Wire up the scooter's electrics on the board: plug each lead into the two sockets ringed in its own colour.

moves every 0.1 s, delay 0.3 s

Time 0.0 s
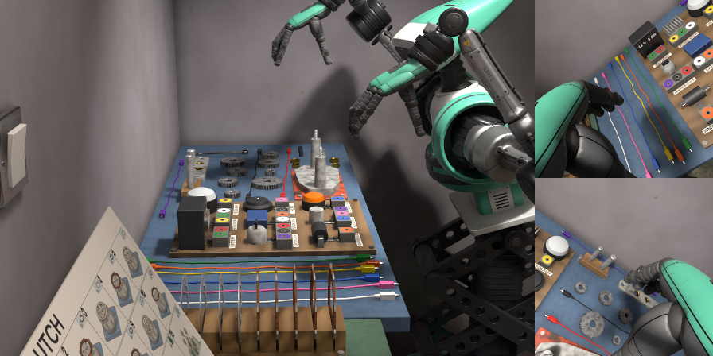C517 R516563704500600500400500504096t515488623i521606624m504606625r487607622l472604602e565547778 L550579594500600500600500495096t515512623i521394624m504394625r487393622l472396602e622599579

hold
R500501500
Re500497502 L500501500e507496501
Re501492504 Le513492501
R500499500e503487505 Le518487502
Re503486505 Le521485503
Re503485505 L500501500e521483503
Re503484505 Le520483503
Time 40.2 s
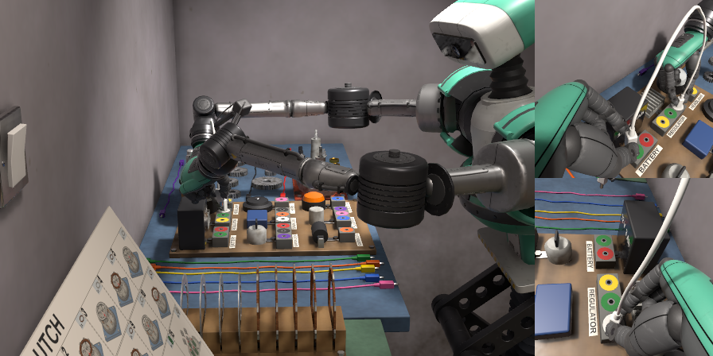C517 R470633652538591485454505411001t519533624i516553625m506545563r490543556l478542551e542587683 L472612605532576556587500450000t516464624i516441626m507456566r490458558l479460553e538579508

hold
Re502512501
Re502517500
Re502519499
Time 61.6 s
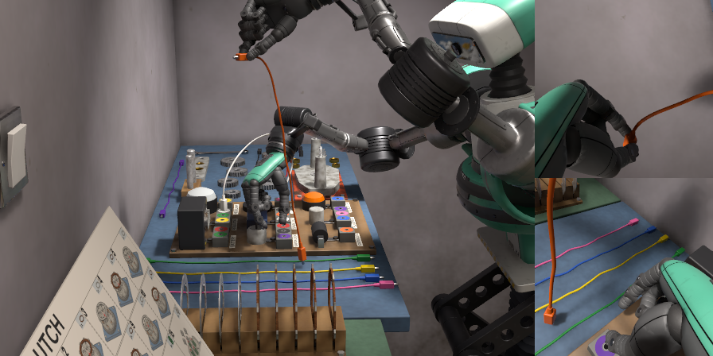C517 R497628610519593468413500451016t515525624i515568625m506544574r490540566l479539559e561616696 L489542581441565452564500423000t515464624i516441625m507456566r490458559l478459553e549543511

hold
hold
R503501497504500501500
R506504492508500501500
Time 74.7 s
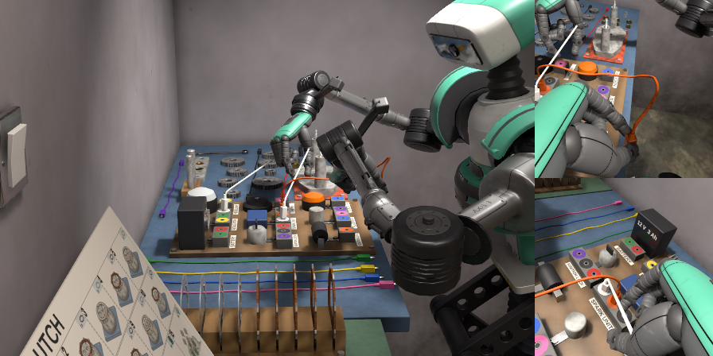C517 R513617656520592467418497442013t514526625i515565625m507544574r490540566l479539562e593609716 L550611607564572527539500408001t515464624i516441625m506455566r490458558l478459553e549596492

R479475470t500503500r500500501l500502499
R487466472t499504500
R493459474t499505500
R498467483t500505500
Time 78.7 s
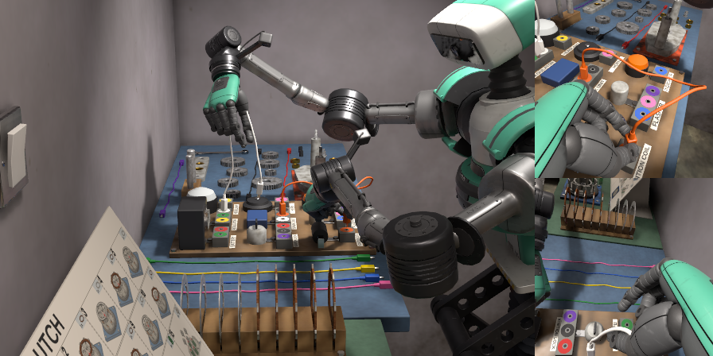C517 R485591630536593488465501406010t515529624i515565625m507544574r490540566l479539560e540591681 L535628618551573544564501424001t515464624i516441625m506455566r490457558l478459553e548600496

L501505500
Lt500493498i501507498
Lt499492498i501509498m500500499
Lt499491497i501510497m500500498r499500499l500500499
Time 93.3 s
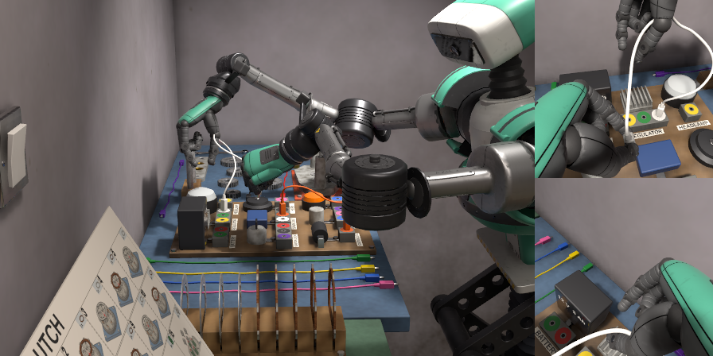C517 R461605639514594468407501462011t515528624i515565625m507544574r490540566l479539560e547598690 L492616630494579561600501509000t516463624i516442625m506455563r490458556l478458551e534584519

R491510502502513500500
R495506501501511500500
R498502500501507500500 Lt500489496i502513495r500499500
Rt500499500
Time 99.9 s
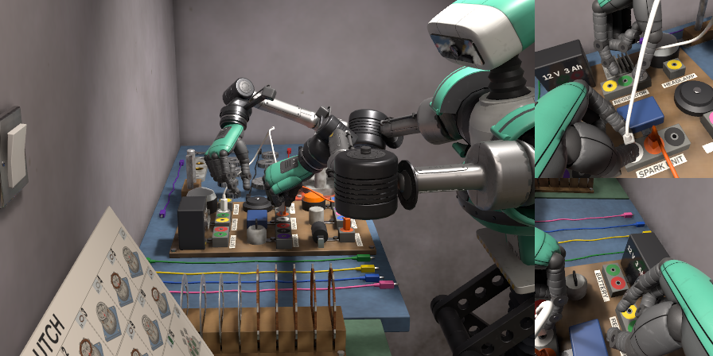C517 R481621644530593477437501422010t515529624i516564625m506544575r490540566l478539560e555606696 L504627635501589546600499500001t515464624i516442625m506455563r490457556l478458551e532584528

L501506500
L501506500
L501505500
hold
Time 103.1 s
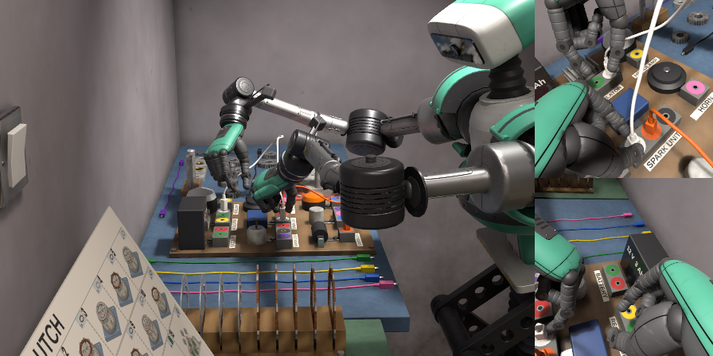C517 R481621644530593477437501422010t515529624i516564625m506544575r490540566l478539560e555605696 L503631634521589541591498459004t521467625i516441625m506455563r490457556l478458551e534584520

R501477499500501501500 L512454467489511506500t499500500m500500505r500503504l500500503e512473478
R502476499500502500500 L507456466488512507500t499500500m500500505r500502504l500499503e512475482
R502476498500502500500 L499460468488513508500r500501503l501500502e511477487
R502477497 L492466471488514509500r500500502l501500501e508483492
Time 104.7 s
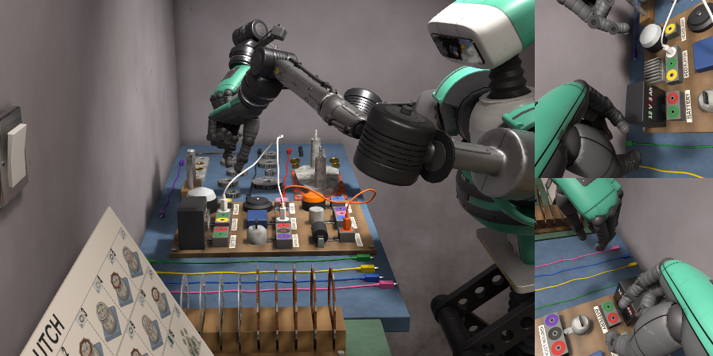C517 R484588638527593474430501429016t515525624i515569625m506544575r490540566l478539560e549593694 L480595598482598488552499414011t515472624i515435625m507457574r490460566l478461560e539565511

R512502481499504500500 L459529501496513515500
R512505481499504500500 L462530502496514516500e495519509
R512508483500504500500e505504505 L466532501497514516500
R512510483500504500500 L471532501498513516500
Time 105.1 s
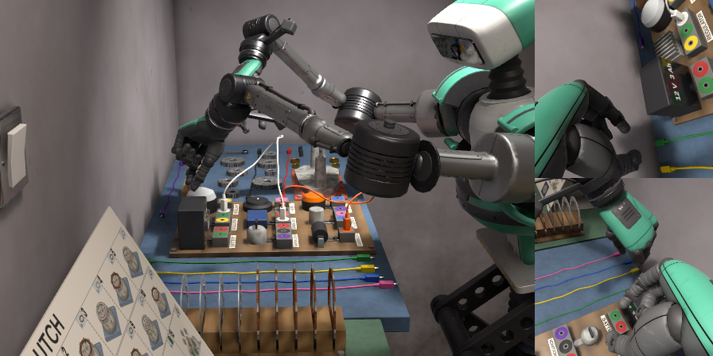C517 R489585630525593473425501433016t515525624i515569625m506544575r490540566l478539560e549593694 L458604597459590484534499406011t515472624i515435625m507457574r490460566l478461560e536571516

R510510485 L478530501499512515500
R509511486 L485527501499511513500
R507509489 L491522500499509511500
R505508491 L495518500500508509500
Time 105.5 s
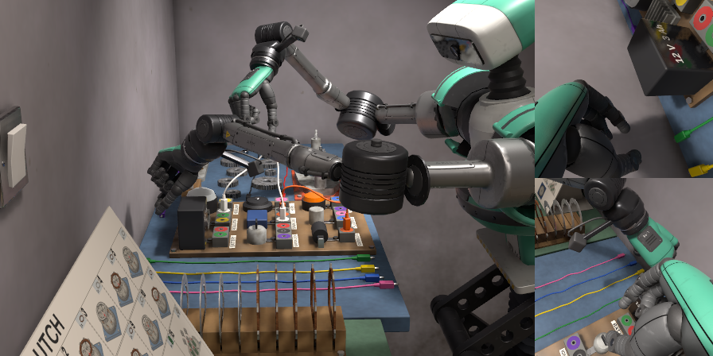C517 R494587623523593471422500438016t515525624i515569625m506544575r490540566l478539560e551595696 L444616598439579490516500401011t515472624i515435625m507457574r490460566l478461560e534580520

R504506494 L498512500500506507500
R503504496 L499508500500504504500
hold
hold
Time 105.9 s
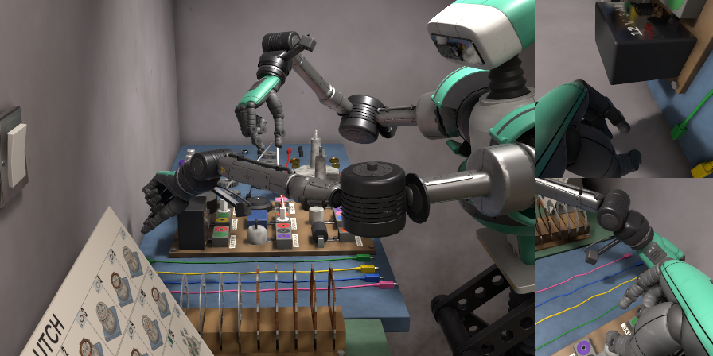C517 R496591618523593471421500438016t515525624i515569625m506544575r490540566l478539560e551597696 L439625598428569497504500400011t515472624i515435625m507457574r490460566l478461560e534588519

R500500500
L501500500
hold
L500504500
L500511500500500501500
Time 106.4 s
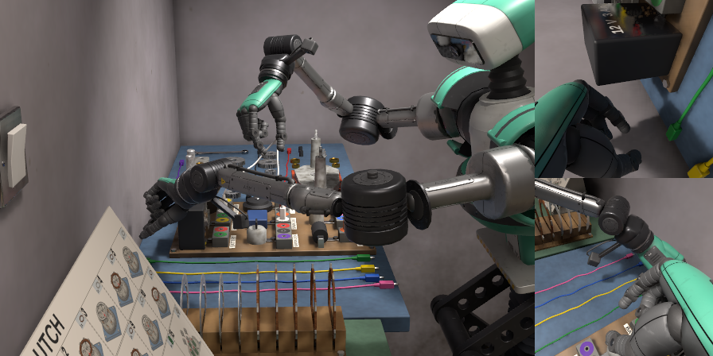C517 R497592617523593471421500438016t515525624i515569625m506544575r490540566l478539560e552598696 L438627598424565501499500400011t515472624i515435625m507457574r490460566l478461560e535590519

L500520500
L500527500
L500528500
L500526500e501510503
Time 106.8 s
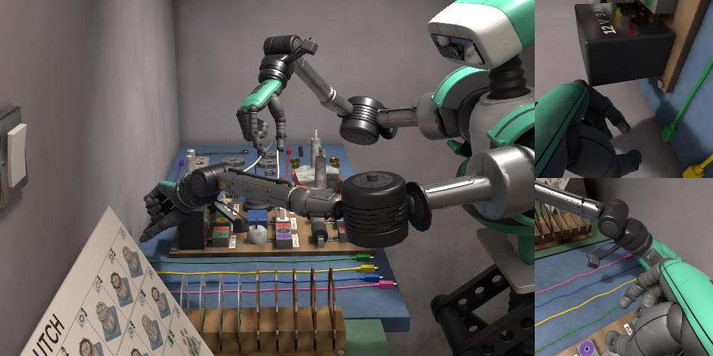C517 R497592617523593471421500438016t515525624i515569625m506544575r490540566l478539560e552598696 L438630598424565501499500400011t515472624i515435625m507457574r490460566l478461560e535591519

L500520502500499501500e500506503
L500513502e500504503
L501507501m499500501e501503502
L501504501e500501502
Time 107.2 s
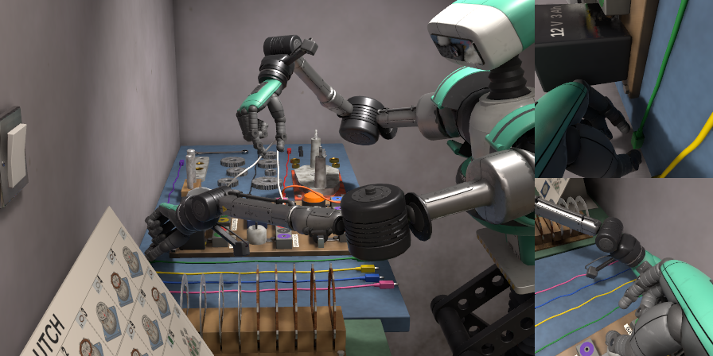C517 R497593617523593471421500438016t515525624i515569625m506544575r490540566l478539560e552598696 L438641598424565501499501400011t515472624i515435625m507457574r490460566l478461560e535596520

hold
hold
Lt502500500i500500501
hold
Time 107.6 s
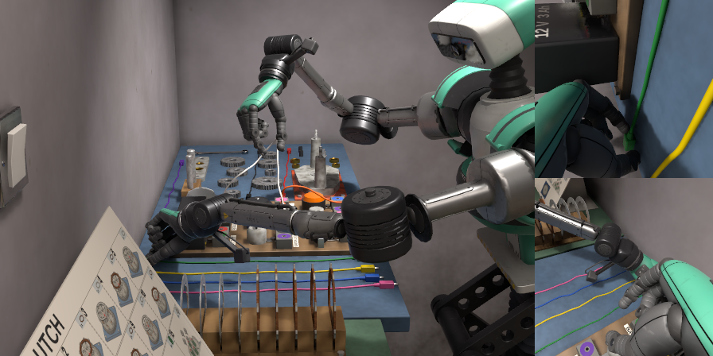C517 R497592617523593471421500438016t515525624i515569625m506544575r490540566l478539560e552598696 L438643598423564501500501400011t514472624i515435625m506457575r490460566l478461560e536597520

L500502502499501499500
L500501501m500499500
L500500501499501500500t501495500i500506500
Li501506500
Lt501495500i501507500
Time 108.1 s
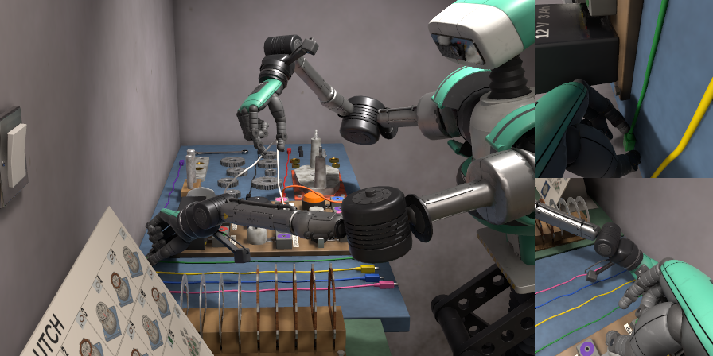C517 R497592617523593471421500438016t515525624i515569625m506544575r490540566l478539560e552598696 L438643598423564502499502400011t514472624i515436626m506457575r490460566l478461560e536597520

L500501501t500496500i501508499m500501500
Lt500496500i501509499
Lt500496500i501509499
L500501501t500497499i501507498m500500499
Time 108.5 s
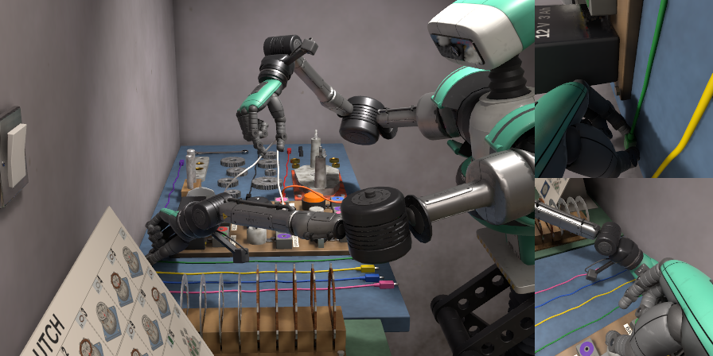C517 R497592617523593471421500438016t515525624i515569625m506544575r490540566l478539560e552598696 L438643598423564502498501400006t515468624i515439626m506456575r490460566l478461560e536597520

Lt501492497i502511496m500500497r500500498l501500498
Lt502487495i503515494r500500497
Lm500500497r500500497l501500497
Lt502486496i503515495m500500497r500500497
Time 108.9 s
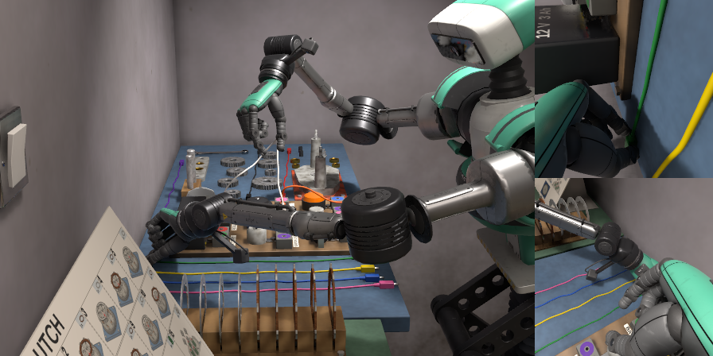C517 R497592617523593471421500438016t515525624i515569625m506544575r490540566l478539560e552598696 L438642598423564503498501400001t515466625i516443627m506457574r490460566l478461560e536597520

Li502515494m501500497r500500497l501500497
Lm501500497r500500497
hold
Lt502487496m500500497r500499497l500500498
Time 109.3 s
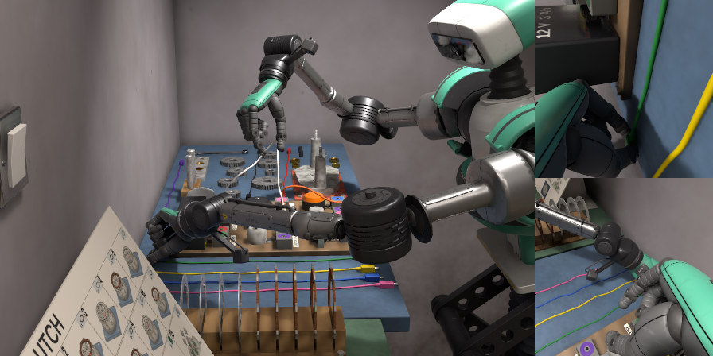C517 R497592617523593471421500438016t515525624i515569625m506544575r490540566l478539560e552598696 L438642598423564503498502400000t515465624i516443626m506457570r490460563l479461557e536597520

Lt501490497i502512496r500500498
Lt500497499i500504499m500500501r500500501l501500500
Lt500501500i500499500l500500501
Lt500501500
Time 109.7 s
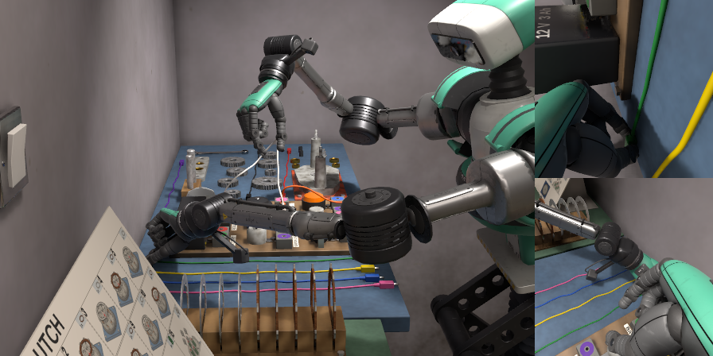C517 R497592617523593471421500438016t515525624i515569625m506544575r490540566l478539560e552598696 L438642598423564503498501400000t515465624i516443626m507456567r490460559l479460554e536597520

Lt500501500i499498500l500500501
Lt500501500i499497500
Lt500505500i499492500m500500501r500500501
Lt501507499i499489499m500500503r500500502l500500502
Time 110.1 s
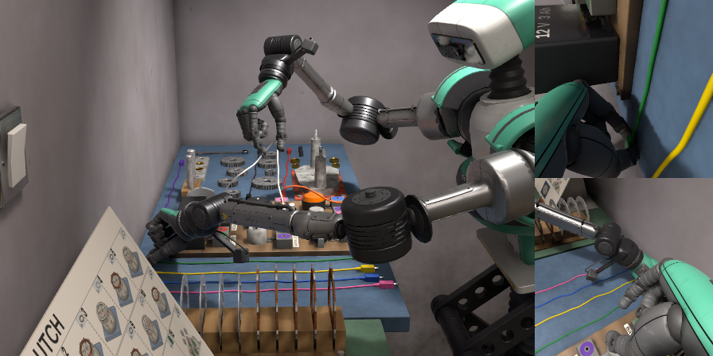C517 R497592617523593471421500438016t515525624i515569625m506544575r490540566l478539560e552598696 L438642598423564502498501400003t515468625i516443626m507456568r490460560l479461554e536597520

Lt500504499i499489499m499501504
Lt501502500m499501505r500500502
Lt501499501i500500501m499500504r500500504l500500503
L500496501t501496500i501503500m500499501
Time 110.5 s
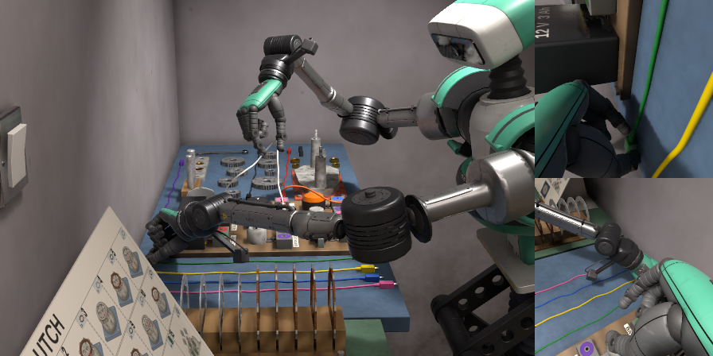C517 R497592617523593471421500438016t515525624i515569625m506544575r490540566l478539560e552598696 L438643598423564502498501400012t514473624i515435625m507456570r490460562l479461556e536597520

L500491501t501491498i501509498m500499498r500499500l501500500
L500482501t502487497i502514497m500500497r500500497l501500497
L500474501m500500497
L500465501m500500497r500500497l501500498
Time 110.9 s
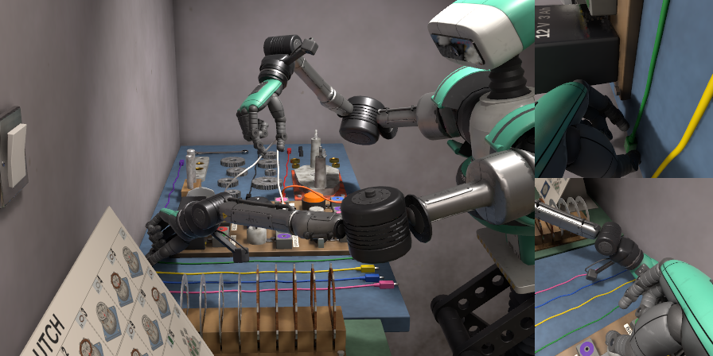C517 R497592617523593471421500438016t515525624i515569625m506544575r490540566l478539560e552598696 L438642598423564502498501400011t515471624i516433625m506457574r490460566l478461559e536597520

L500463501t499511503i498491503m500500503r500500502l500500502
L500474501i498490503m500500503r499499504l500500502
L500489500
Lm500500502r500500502l500500502
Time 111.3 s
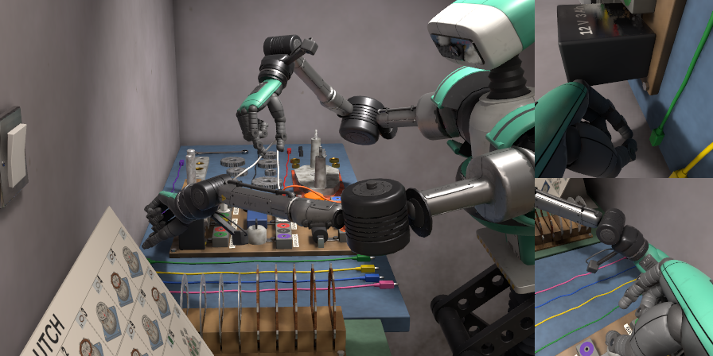C517 R497592617523593471421500438016t515525624i515569625m506544575r490540566l478539560e552598696 L438632598423564502498501400000t516460622i517445623m506457570r491460562l479461556e535594519

Lt500501500m500500501
hold
L500503499
L500511499e500501501
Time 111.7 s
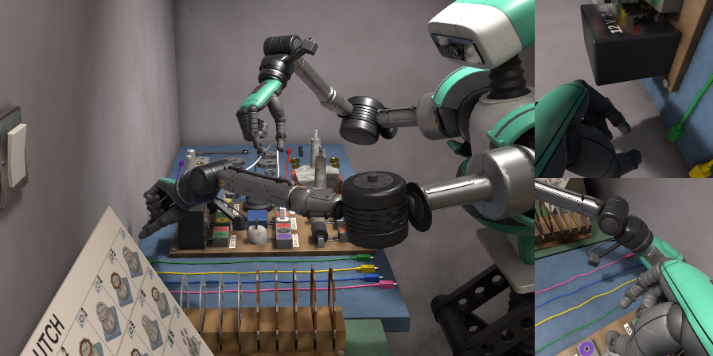C517 R497593617523593471421500438016t515525624i515569625m506544575r490540566l478539560e552598696 L438627599423564502498501400010t515472625i515436626m506457574r490460566l479461558e535591519

L499520499500500499500
L499526499
L499529499
L500526499500499500500
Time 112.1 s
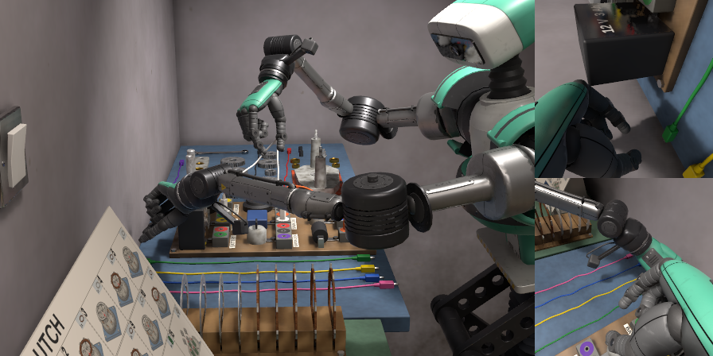C517 R497592617523593471421500438016t515525624i515569625m506544575r490540566l478539560e552598696 L438630598423564502498501400010t515472624i515435626m506457574r490460567l479461560e535591519

L500520500
L500513500
L500507500
hold
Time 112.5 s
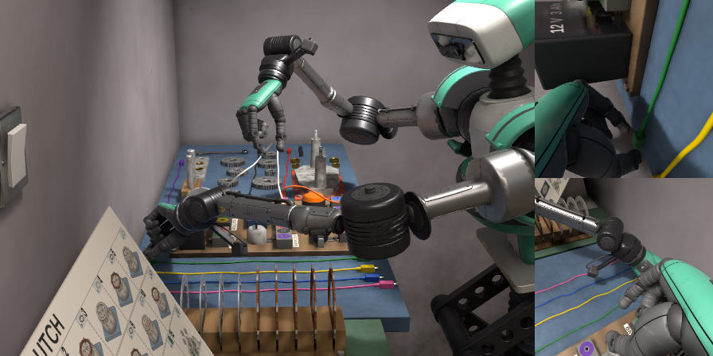C517 R497593617523593471421500438016t515525624i515569625m506544575r490540566l478539560e552598696 L437641598424565501499501400010t515472624i515435626m506457574r490460567l479461560e535596520

hold
Li500499500
hold
hold
L500501499t502500500
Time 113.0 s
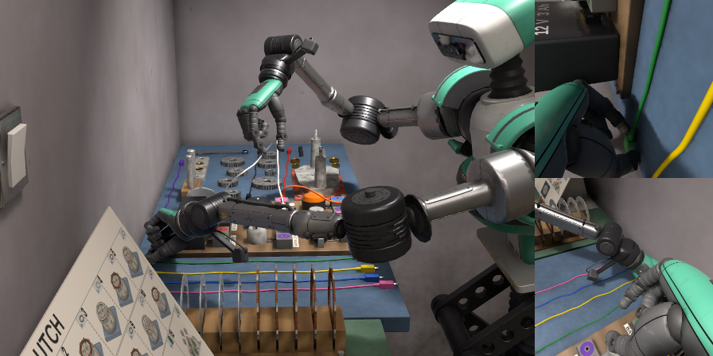C517 R497592617523593471421500438016t515525624i515569625m506544575r490540566l478539560e552598696 L437643598424564501499501400010t514472624i515435625m506457574r490460567l479461560e536597521

L500500500t501497500i500502500
Lt501495500i501505500
L500500500
Lt501495500i501506500
Lt500496500i500506500
Lt500496500i501507500
Li501504500
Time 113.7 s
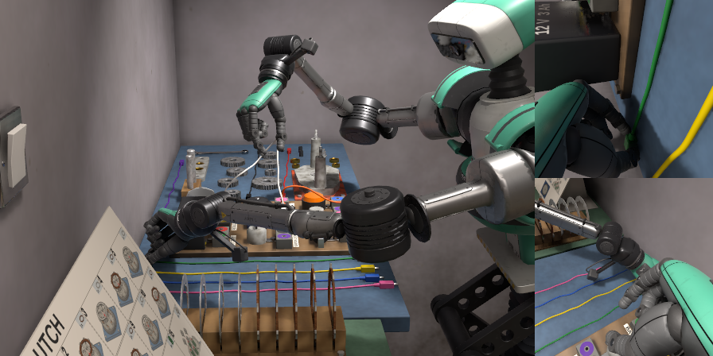C517 R497593617523593471421500438016t515525624i515569625m506544575r490540566l478539560e552598696 L437643598424565501499501400007t515468624i515437626m506457574r490460567l479461560e535597521

Lt500495498i501507497r500500499
Lt501491497i502512496m500500497r500500497l500500498
Lt502487495i503515494
Lm500500497r500500497l501500497
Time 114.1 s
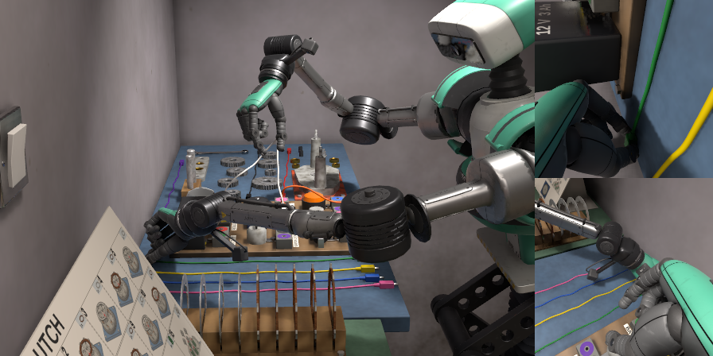C517 R497592617523593471421500438016t515525624i515569625m506544575r490540566l478539560e552598696 L437642598424565502499501400001t515465625i515441627m506457574r490460567l479461560e536597521

Lm500500497r500500497
Li502515495m500500497r500500497l501499498
Lm500500497r500500497l500500498
hold
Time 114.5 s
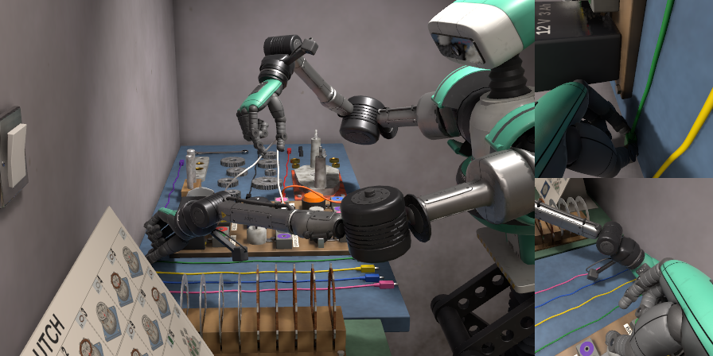C517 R497592617523593471421500438016t515525624i515569625m506544575r490540566l478539560e552598696 L437642598424565502499501400000t515464624i516442626m506457571r490460563l479461557e536597521

Lm500500497r500500497l500500498
R498500499 L501495499
R495500499 L502484499m500500497l500499498
R492502498 L503470499t501489497i502512496m500500497r499499498l500499498
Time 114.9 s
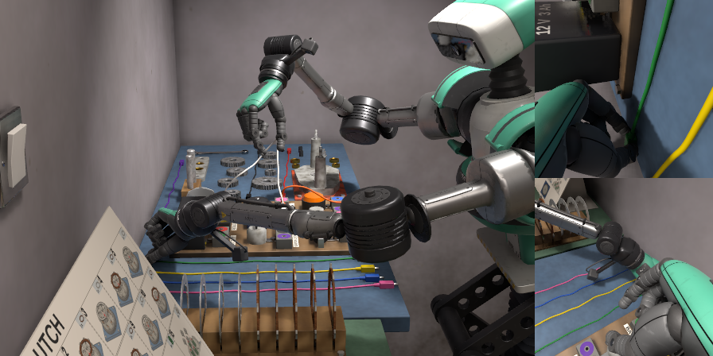C517 R497592617523593471421500438016t515525624i515569625m506544575r490540566l478539560e552598696 L437642598424565501499501400000t515464624i516442626m506456568r491460560l479461554e536597521

R490506498 L505459499t501493498i501508497m500499498e499478489
R490511497 L507452498500499500500t501494499i501506498r499498500l500499500e500473488
R491515498500501500500 L509447498500497500500m500500501
R493516498500503500500 L511444498500494500500t501493498m500500502l500500501
